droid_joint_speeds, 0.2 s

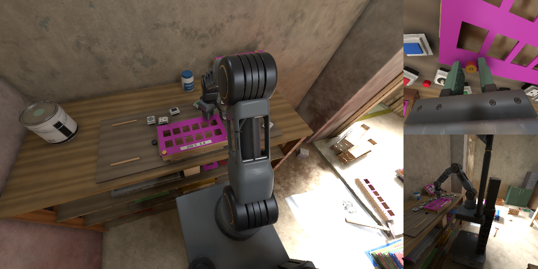R joints 6 31 103 1 46 146, 518 -48 82, 1 1 -100, -46 89 1, 28. Torso joints 510. Base. Camera 9 145 677, 55 -17 -82, -30 -96 0

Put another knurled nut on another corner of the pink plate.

[0.01, -0.12, -0.05, 0.00, 0.17, -0.11, 0.71, 0.000, 0.000, 0.000, 0.00]
